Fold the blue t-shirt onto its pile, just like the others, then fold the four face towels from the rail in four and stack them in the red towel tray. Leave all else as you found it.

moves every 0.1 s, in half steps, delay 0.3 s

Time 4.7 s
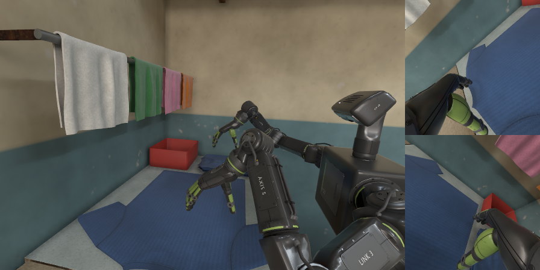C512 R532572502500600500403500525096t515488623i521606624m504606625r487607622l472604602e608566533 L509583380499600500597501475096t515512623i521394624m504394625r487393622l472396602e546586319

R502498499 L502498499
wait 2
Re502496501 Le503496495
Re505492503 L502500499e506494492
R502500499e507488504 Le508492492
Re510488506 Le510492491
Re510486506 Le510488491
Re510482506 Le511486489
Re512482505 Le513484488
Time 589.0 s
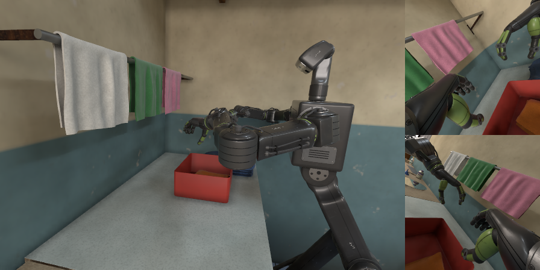C512 R515554525448580468426440469060t515510624i521584625m504584625r487585622l473587609e622541586 L494554482464581545553558438060t515491624i521416626m504415626r488415622l472413609e523539368

R472474520493516519500 L500474494519484509500
R476478517494514516500 L501478496517484510500e499518511
R480482511495512512500 L503482495515488508500e500514508
R488486507496508509500 L503488495510492506500
R495492503 L501492496
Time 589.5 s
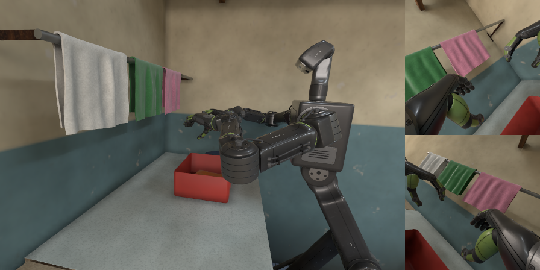C512 R507547530433568471433427484060t515510624i521584625m504584625r487585622l473587609e620549584 L493547480450569553554572457060t515491624i521416626m504415626r488415622l472413609e524547369

hold
hold
hold
R501494498499502504500 L501494502503498505500
R499488498499504511500 L499490504505496509500
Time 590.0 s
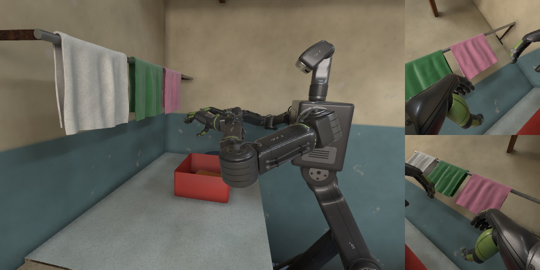C512 R504545532428564473437423489060t515510624i521584625m504584625r487585622l473587609e619552583 L493545480445564554554576464060t515491624i521416626m504415626r488415622l472413609e524548370

R496484501500506516500 L498486507506494515500
R495480503499508521500 L496482507509492518500
R493478504498510523500 L492478510512490522500
R489478505499510527500 L491478513513490524500
R487478506500512529500 L489478513513490525500
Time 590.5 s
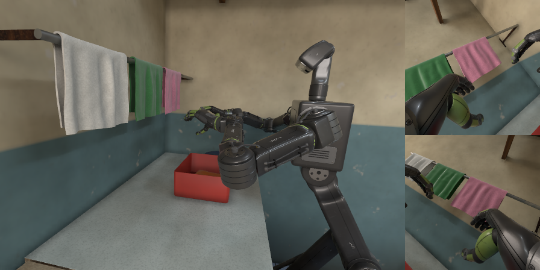C512 R502542533420555476445417492060t515510624i521584625m504584625r487585622l473587609e618559580 L492542482437555554547583470060t515491624i521416626m504415626r488415622l472413609e523552373

R487480506500512529500 L489480513513488525500e498526532
R486482504499510527500 L487482512513488525500e498522532
R485482504499510527500 L487482512513490525500
R483482505500512529500 L485484512513490525500
R483486505498512530500 L483486513513490525500
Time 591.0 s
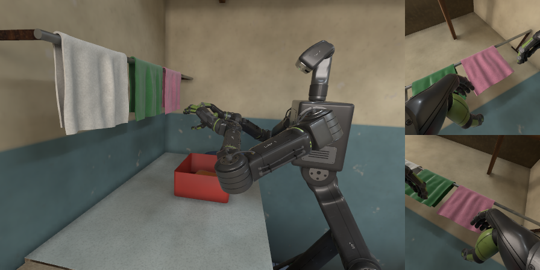C512 R498535535407532484468405497060t515510624i521584625m504584625r487585622l473587609e614578568 L487535486421532552528595485060t515491624i521416626m504415626r488415622l472413609e523559382

R481488505499510527500 L483488513513490525500
R481488505501510529500 L483488513511490526500
R479490508501508529500 L481490513509492527500e498506530
R477492506503506528500 L478490512510492528500e495500528
R477490506506506529500 L476490513508492529500
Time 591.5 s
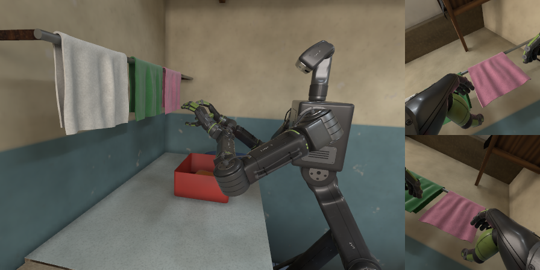C512 R492531538400506494494400500060t515510624i521584625m504584625r487585622l473587609e605593548 L482531489412506547505600498060t515491624i521416626m504415626r488415622l472413609e524565390

R475492507504508530500 L477494514507494527500
R475494507503506526500e448498444 L476494513507494525500
R477494506504506522500 L478494510506494523500
R483496505503504518500 L484496509505496517500
R488496503502502514500 L491496505504498514500
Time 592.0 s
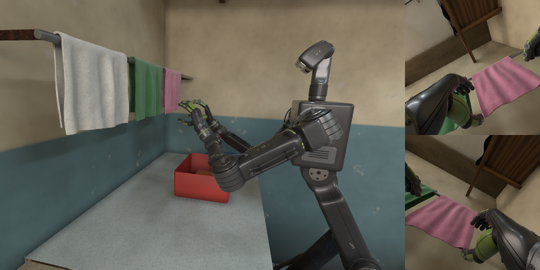C512 R485529541402479499521402496060t515510624i521584625m504584625r487585622l473587609e593595531 L475529493411480540480598505060t515491624i521416626m504415626r488415622l472413609e522565399

R496496501502502508500 L496496501
hold
hold
hold
R496498501 L500500500501500502500
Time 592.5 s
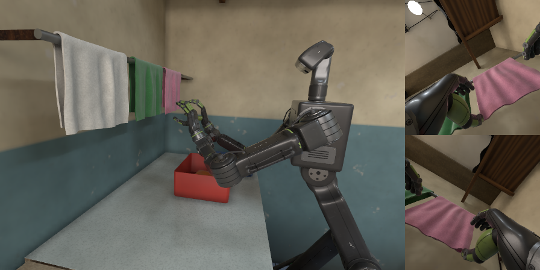C512 R482528542405469501531405493060t515510624i521584625m504584625r487585622l473587609e587593527 L472528495413469538469595507060t515491624i521416626m504415626r488415622l472413609e522565403

R490498503501500502500 L497500503501500504500
R485496506502500506500 L493500506500500506500
R481494507502498508500 L491502506500500506500
R479494508502498508500 L491502506502500506500
R481494507502500506500 L493502506502500506500
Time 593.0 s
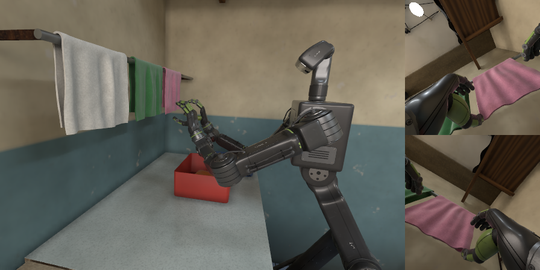C512 R480528542405468501532406493060t515510624i521584625m504584625r487585622l473587609e585592527 L471528495414467538467594507060t515491624i521416626m504415626r488415622l472413609e522564404

R486494504502500506500 L495502505502500506500
R490494503 L497500503501500504500
L500498500
hold
hold
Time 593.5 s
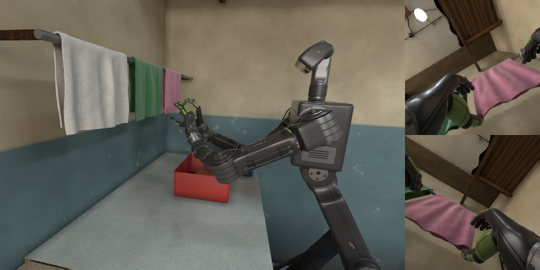C512 R474527544407462500538408492060t515510624i521584625m504584625r487585622l473587609e578587528 L468529497415462537462592508060t515491624i521416626m504415626r488415622l472413609e522564408

hold
R500498500 L496498499
R498498501 L490498501501500502500
R494498500499500502500 L485496504
R492498500 L479496506
R492496500 L475494507
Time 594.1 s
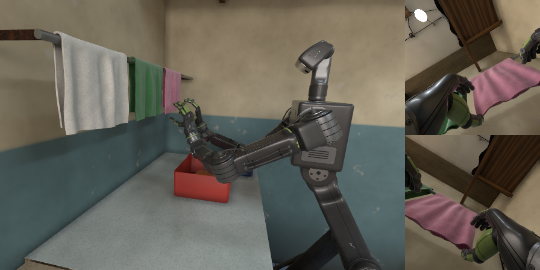C512 R474527544407462500537408492060t515510624i521584625m504584625r487585622l473587609e578586528 L467529497416462537462592508060t515491624i521416626m504415626r488415622l472413609e521563409

R492496502 L475492507
R490496503 L475492507
R490496503 L473492507
R492496502 L475492507
R494496502 L478492504
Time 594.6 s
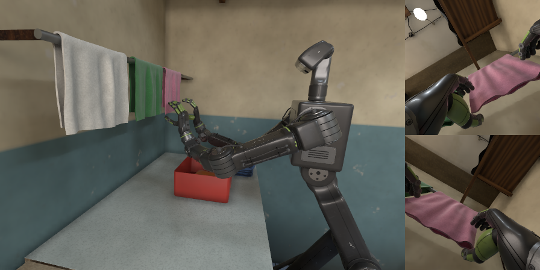C512 R471527545408461500538408492060t515510624i521584625m504584625r487585622l473587609e575583528 L460528499416461537461592508060t515491624i521416626m504415626r488415622l472413609e521561414

R496494501 L484492502
R498494499 L490492501
R499496498
L502498499
hold
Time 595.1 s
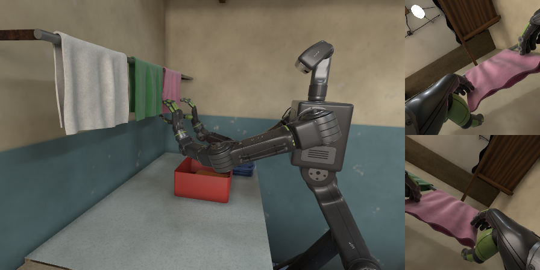C512 R469526546408462500538408493060t515510624i521584625m504584625r487585622l473587609e573581529 L454527501416461538461592508060t515491624i521416626m504415626r488415622l472413609e520558418

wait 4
R504496499
hold
hold
R504498499
hold
Rt500506500i500495500m500495500r500495500l500496500 Lt500494500i500504500m500505500r500505500l500505500
hold
Rt500506500i500495500m500495500r500495500l500496500 Li500504500m500505500r500505500l500505500
Rt500504500i500495500m500495500r500495500l499496500 Lt500496500i500505500m500506500r500505500l500505500
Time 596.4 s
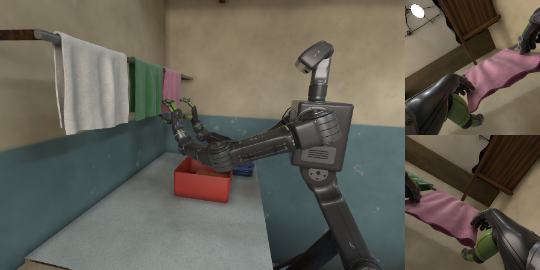C512 R469526546408462500538408492057t515511624i521583625m504583625r487584622l473585609e573581529 L454527501416462537462592508058t515490624i521417626m504416626r488416622l472415609e520558418

Rt500504500i500495500m500495500r500495500 Lt500496500i500505500m500506500r500505500l500505500
R503496497502500501500t500504500i500495500m500495500r500495500l500496500 Lt500496500i500505499m500506499r500505500l500505500
Rt500504500i500495500m500495500r500495500l500496500 Lt500496500i500506500m500506500r500506500l500505500
Rt500504500i500496500m500495500r500495500l500496500 Lt500496500i500505500m500505500r500506500l500505500
Rt500504500i500496500m500495500r500495500l500496500 Lt500496500i500505500m500505500r500506500l500505500
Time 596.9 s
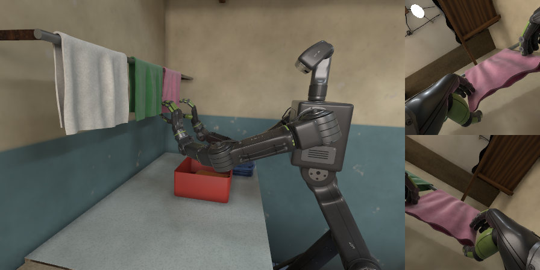C512 R469526546408461500539408492040t515519624i521574625m504574625r487574622l472578609e573581529 L454527501416462537462592508041t515482624i521425625m504427625r488425622l472424609e520558418

Rt500504500i500496500m500495500r500495500l500496500 Lt500496500i500506500m500506500r500506500l500505500
Rt500504500i500496500m500495500r500495500l500496500 Lt500496500m500505500r500506500l500505500
Rt500505500i500496500m500495500r500495500l500495500 Lt500496500i500505500m500505500r500506500l500505500
Rt500505500i500496500m500495500r500495500l500495500 Lt500496500i500506500m500505500r500506500l500505500
Rt500505500i500496500m500495500r500495500l500495500 Lt500495500i500506500m500505500r500506500l500505500
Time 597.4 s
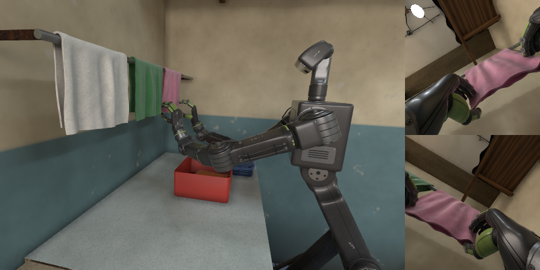C512 R469526546408461500539408491028t515524625i521568625m504567625r487567622l472572609e573581529 L454527501416461537462592508028t515477624i521433626m504435625r488434622l472431609e520558418

Rt500505500i500496500m500495500r500495500l500494500 Lt500495500i500506500m500505500r500506500l500505500
Rt500505500i500496500m500495500r500495500l500494500 Lt500495500i500506500m500506500r500506499l501505500
Rt500505500i500496500m500495500r500495500l500494500 Lt500495500i500506500m500506500r500506499l501505500
Rt500505500i500495500m500495500r500494500l500494500 Lt500495500i500506500m500506500r500505500l500505500
Rt500505500i500495500m500495500r500494500l500494500 Lt500495500i500506500m500506500r500504500l500505500
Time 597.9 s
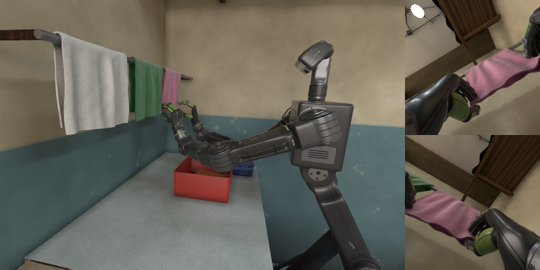C512 R469526546408461500539408492012t515533625i521561625m504558625r487558622l472563609e573581529 L454527501416462537462592508011t515469624i521443626m504444626r488445622l472440609e520558418

Rt500505500i500495500m500495500r500494500l500494500 Lt500495500i500507499m500506500r500505500l500505500
Rt500505500i500495500m500494500r500494500l500494500 Lt500495500i500507498m500505499r500505500l500505500
Rt500506499i500494499m500494499r500495500l500494500 Lt500493499l500505500
Rt500509499i500493499m500494499l500495500 Lt500491497i500506498m500504498
Rt500504499i500493499 Lt502477491i499513495m501508496
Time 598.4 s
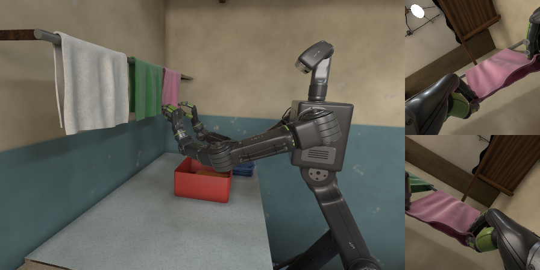C512 R469526546408461500539408492003t515537625i521556626m504553627r487550622l472554610e573581529 L454527501416461537462592508001t515465625i521449626m504450627r488451622l472447609e520558418

Ri500492498 Lt504465484i498520491m501512494
Rt501514496m501493497 Lt504462480i497522489m502512493
Rt502529489i498487494m501490495
Rt504541480i497481490m502487492
Rt505544478i497478490m502486492
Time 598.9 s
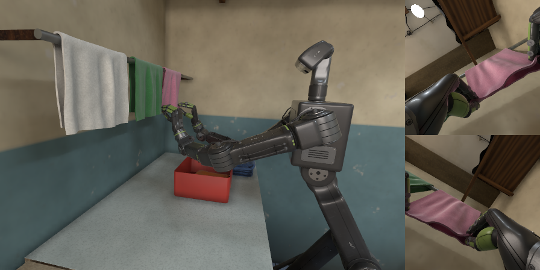C512 R469526546408461500539408492002t515535626i522552626m503551627r487547622l472549610e573581529 L454527501416461537462592508000t516463625i521450626m502454625r488453622l472451609e520558418

hold
Rt505542478 Lt504464481
Rt504539479i497476489
hold
hold
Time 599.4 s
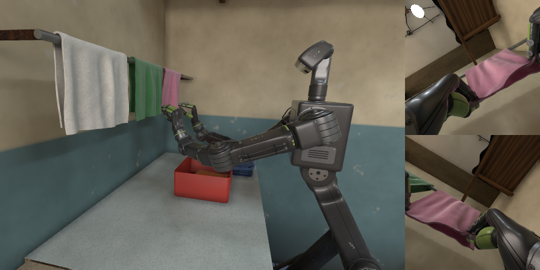C512 R469526546408461500539408492000t516542625i522555627m502548626r487547622l472549610e573581529 L454527501416461537462592508000t516462624i521449626m503454625r488453622l472451609e520558418

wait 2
B495500500
B484500500
B469500500
L515490494502500501500 B456500500
B447500500
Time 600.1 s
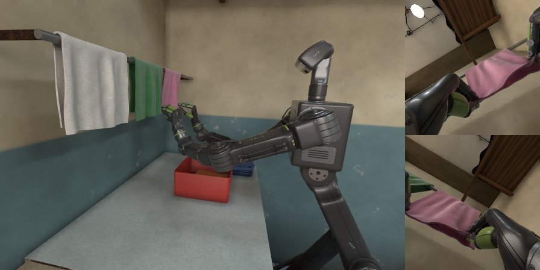C512 R469526546408461500539408492000t516542625i522555627m502548626r487547622l472549610e576581528 L454527501416462537462592508000t516462624i521449626m503454625r488453622l472451609e523558417

B444500500
R500500500 B446500501
B454500501
B466500500
B481500500
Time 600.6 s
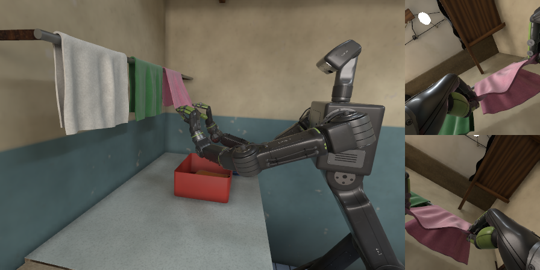C512 R496525536408461500539408491000t516542625i522555627m502548626r487547622l472549610e602581519 L481526492416461537461592509000t516462624i521449626m503454625r488453622l472451609e549559409

hold
hold
hold
R505496497500500500500
hold
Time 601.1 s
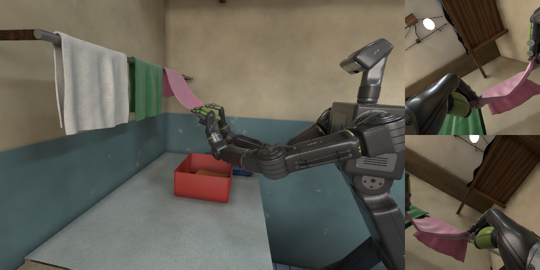C512 R507526532408461500539408492000t516542625i522555627m502548626r487547622l472549610e610580516 L492526488416461537461592508000t516462624i521449626m503454625r488453622l472451609e559558406

hold
hold
hold
hold
hold
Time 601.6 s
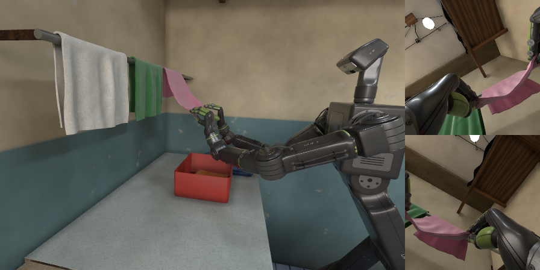C512 R507526532408461500539408492000t516542625i522555627m502548626r487547622l472549610e611581516 L492526488416461537461592509000t516462624i521449626m503454625r488453622l472451609e558559405

hold
hold
hold
hold
hold
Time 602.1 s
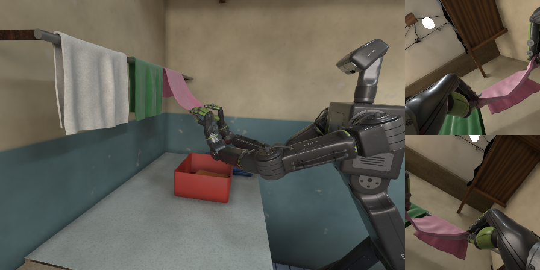C512 R506526532408461500539408492000t516542625i522555627m502548626r487547622l472549610e611581516 L491527488416461537461592508000t516462624i521449626m503454625r488453622l472451609e558559406

hold
hold
hold
hold
hold
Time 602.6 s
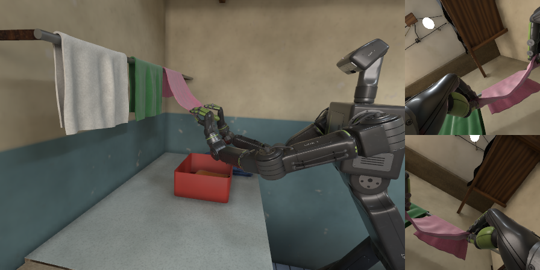C512 R506526532408461500539408492000t516542625i522555627m502548626r487547622l472549610e610581516 L491527488416461537461592508000t516462624i521449626m503454625r488453622l472451609e558559406

R508488498499500498500 L509488495499500498500
R514478496498500494500 L519478493498500494500
R521466494499500490500 L528466490497500490500
R529458492499500488500 L536456488497500488500
R533454493496500486500 L542450487498500486500
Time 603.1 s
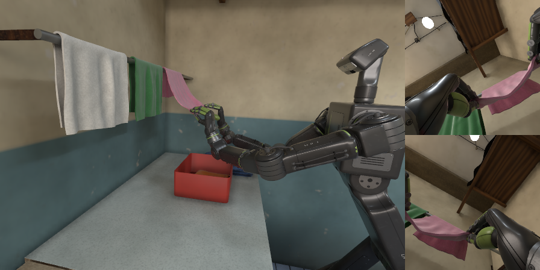C512 R507524532407463500537407492000t516542625i522555627m502548626r487547622l472549610e612582516 L493525487415463537463593508000t516462624i521449626m503454625r488453622l472451609e558559403

R536452495496500485500 L546448486498500486500
R536450495496502485500 L546450486496502485500
R535452493496502485500 L546452486496502485500
R537456492496500486500 L544454486496500485500e495490483
R537458492496500485500 L544456486496500485500e495486489
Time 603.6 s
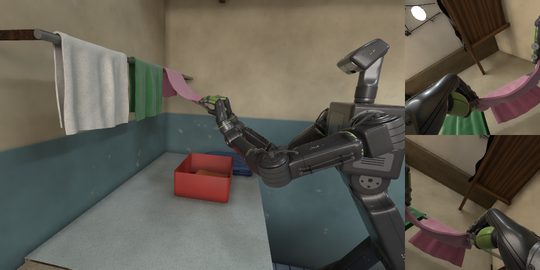C512 R515512531403476501524403495000t516542625i521555627m502548626r487547622l472549610e619586522 L503513484411476538476597505000t516462624i521449626m503454625r488453622l472451609e557559393

R537458492497500482500 L542458487498500484500e495488491
R539458490497500482500 L542460489497500482500
R539462490494500479500 L542460489494500479500
R537460490493500475500 L540460487493500475500
R537460492495500474500 L538462488495500474500
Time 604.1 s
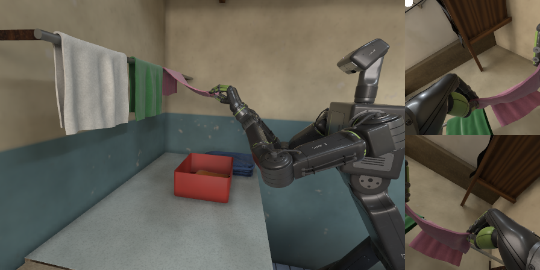C512 R525502529400492502508400498000t516542625i521555627m502548626r487547622l472549610e625582536 L514502481408492539492600502000t516462624i521449626m503454624r488453622l472451609e556556390

R539462492495500474500 L539462490495500474500
R539464490495500474500 L538464488495500474500e489460522
R539466490495500474500 L538468488493500475500
R540470487495500472500 L538472486493500475500
R542474487495500472500 L540476485495500472500
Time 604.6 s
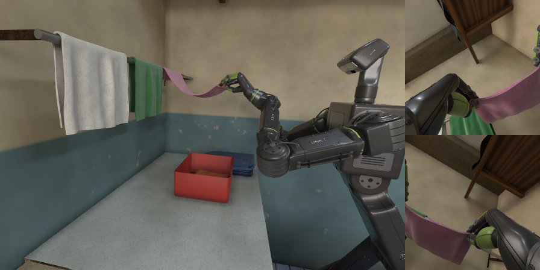C512 R535493527401516501484401504000t515542625i521554627m502548626r487547622l472549610e628567553 L525493478409516539516599497000t516462624i521449626m503454624r488453622l472451609e553548394

R544480486495500474500 L541480485495500472500
R546486486495500474500e507446525 L545486484493500475500
R545490482494500477500e503450518 L545492482494500477500
R542492478494500479500 L542494478494500479500
R532496479497500482500 L534496479496500485500e502470514
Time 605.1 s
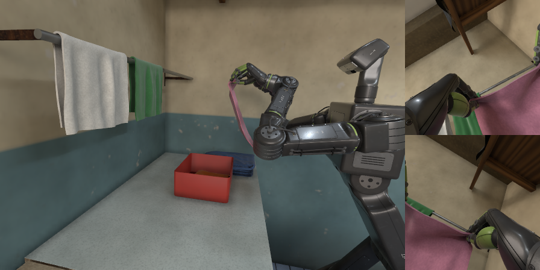C512 R546489524408540500460409508000t515542625i521554627m502548625r487547622l472549610e630550562 L536489475416540538540591491000t516461624i521449626m503454624r488453622l472451609e552538403

R522496482499500488500 L524496483497500488500e499470502
R513496488 L511498489e500482500
L505498495e499494498
Le500500500
hold
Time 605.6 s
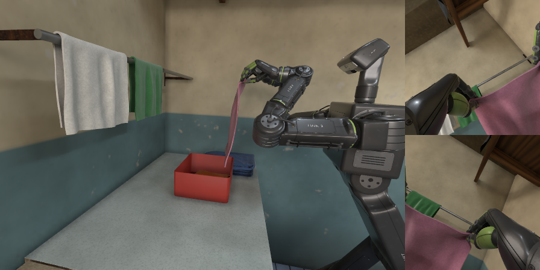C512 R554489520414552499449415511000t515542625i521554627m502548625r487547622l472549610e629543563 L544489471422552536551585488000t516461624i521449626m503454624r488453622l472451609e552532406

hold
hold
R502496493 L501496496
L500496494502498499500
hold
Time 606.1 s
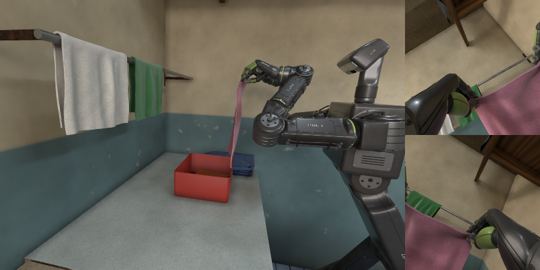C512 R554489520414551499449415511000t515542625i521554627m502548625r487547622l472549610e629543564 L544489471423552536551585488000t516461624i521449626m503454624r488453622l472451609e552531407

R501498496499500498500
hold
hold
hold
hold
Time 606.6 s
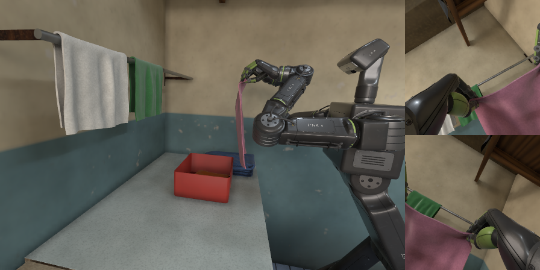C512 R554489520415552499448415511000t515542625i521554627m502548625r487547622l472549610e628542563 L543489471422552536552585489000t516461624i521449626m503454624r488453622l472451609e552531407

hold
hold
hold
hold
hold
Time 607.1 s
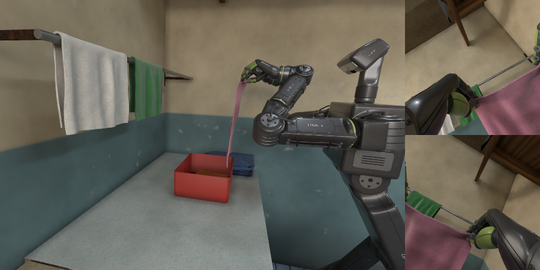C512 R554489520415552499448415511000t515542625i521554627m502548625r487547622l472549610e628542563 L543489471422552536552585489000t516461624i521449626m503454624r488453622l472451609e552531407

hold
hold
hold
hold
hold
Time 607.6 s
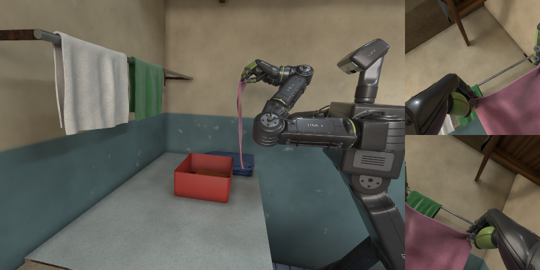C512 R554489520415552499448415511000t515542625i521554627m502548625r487547622l472549610e628542563 L543489471422552536552585489000t516461624i521449626m503454624r488453622l472451609e552531407

hold
hold
hold
hold
hold
